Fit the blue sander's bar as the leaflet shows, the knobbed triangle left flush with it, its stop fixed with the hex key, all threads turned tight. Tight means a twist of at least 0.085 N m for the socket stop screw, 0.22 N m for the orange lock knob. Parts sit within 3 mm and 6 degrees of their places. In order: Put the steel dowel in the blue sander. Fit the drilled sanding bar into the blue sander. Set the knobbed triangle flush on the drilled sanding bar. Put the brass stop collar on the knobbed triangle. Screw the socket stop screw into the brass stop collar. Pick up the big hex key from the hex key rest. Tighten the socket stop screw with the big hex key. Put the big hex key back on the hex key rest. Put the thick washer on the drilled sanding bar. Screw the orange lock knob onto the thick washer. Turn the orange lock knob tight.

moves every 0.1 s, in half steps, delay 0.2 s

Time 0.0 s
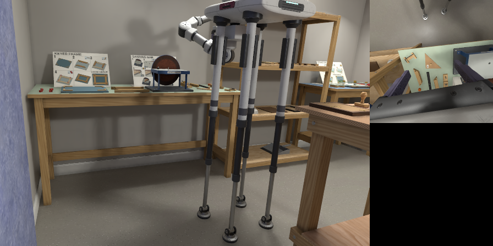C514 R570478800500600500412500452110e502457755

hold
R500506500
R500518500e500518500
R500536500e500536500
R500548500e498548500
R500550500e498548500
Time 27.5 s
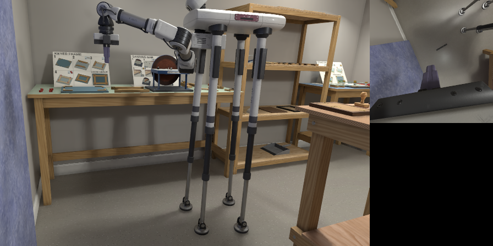C514 R412515569500600500595500533000e497483571

B527533563
B525530559
B523527554
B521524548
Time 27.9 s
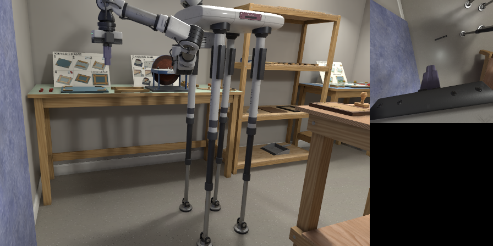C514 R426515523500600500586500551000e510483541

B519522542
B516519537
B513515531
B511512524
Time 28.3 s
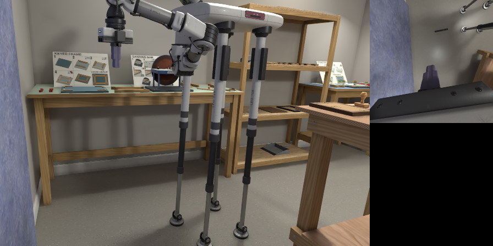C514 R442515492500600500578500563000e522483522

B508509517
B505505511
hold
hold
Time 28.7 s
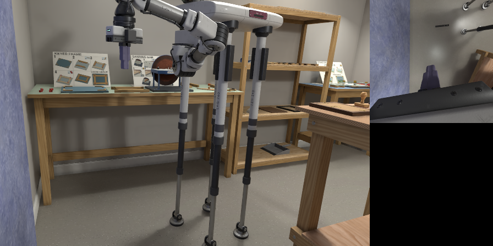C514 R453515476500600500573500569000e530483513

hold
hold
hold
R500502500
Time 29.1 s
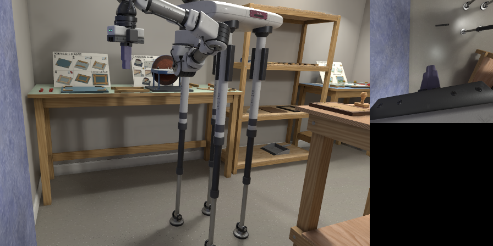C514 R454515475500600500572500569000e531483513

R500510500e500510500
R500522500e500522500
R500534500e500534500
R500542500e500540500
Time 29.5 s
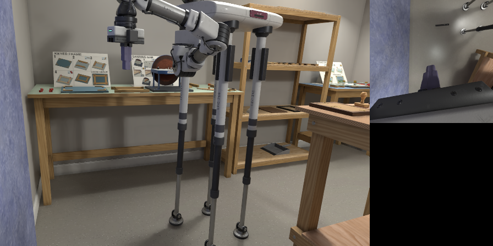C514 R454515475500600500572500569000e531484512

R500550500e502546500
R500552500e502548498
R500544500e500544500
R500542500e500542500
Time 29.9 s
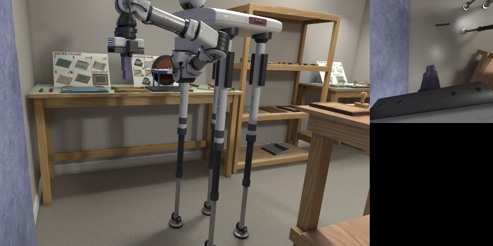C514 R454524475500600500572500569000e531492512

R500544500e500542500
R500542500e500542500
R500540500e500542500
R500542500e500542500
